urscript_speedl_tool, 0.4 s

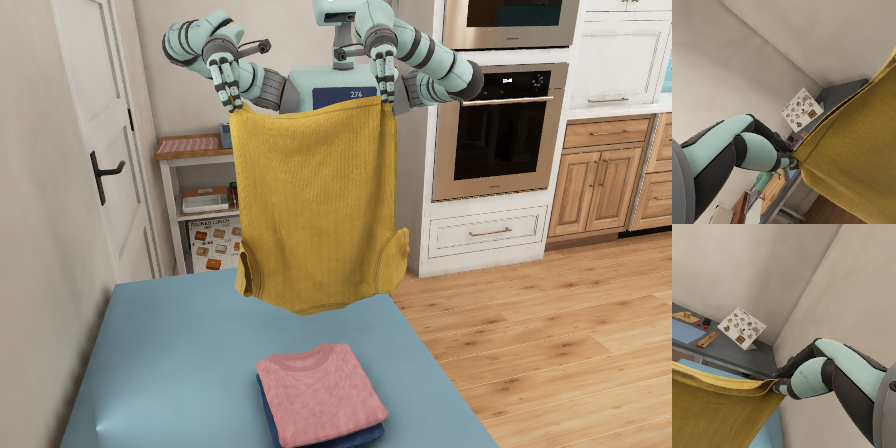R -170 107 785, 29 86 -43, -12 -41 -90, 0, tips 11 36 105, 18 41 105, 4 44 106. L 89 107 838, 12 91 -40, -6 41 91, 0, tips 14 -36 105, 18 -43 106, 7 -40 105. Base. Camera 588, -1 39 92, 100 2 0

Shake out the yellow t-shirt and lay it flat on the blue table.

speedl(in_tool([-0.020, 0.092, 0.051, -0.25, -0.05, 0.00]), a=5) # right
rq_move(255) # right
set_thumb([0.000, 0.000, 0.000]) # right
set_index([0.000, 0.000, 0.000]) # right
set_middle([0.000, 0.000, 0.000]) # right
speedl(in_tool([0.027, -0.070, 0.042, 0.22, -0.01, -0.05]), a=5) # left
rq_move(255) # left
set_thumb([0.000, 0.000, 0.000]) # left
set_index([0.000, 0.000, 0.000]) # left
set_middle([0.000, 0.000, 0.000]) # left
set_base([0.000, 0.000, 0.000])
